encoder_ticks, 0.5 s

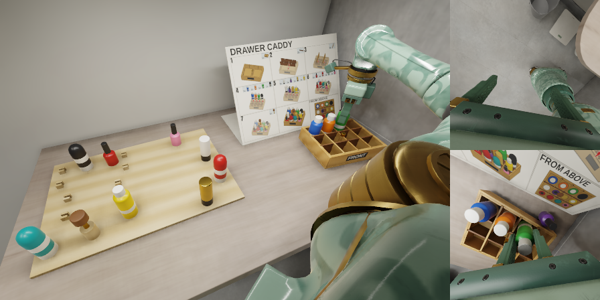R joints 116 111 -95 73 123 -119 -6, 219 -744 917, -1 0 -100, 15 -99 0, 33. L joints 148 76 -121 134 144 -113 83, 363 317 997, 0 1 -100, -18 -98 -1, 110. Torso joints 244. Base. Head -52 42. Camera 159 -66 1284, 46 -58 -67, -78 -62 0
3364,3310,966,2877,3447,697,1975,33,3730,2907,668,3571,3683,758,2988,110,244,0,0,2048,1462,2526

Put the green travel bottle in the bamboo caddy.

3369,3315,924,2880,3425,754,1946,24,3730,2906,668,3571,3683,759,2988,110,244,0,0,2048,1462,2526
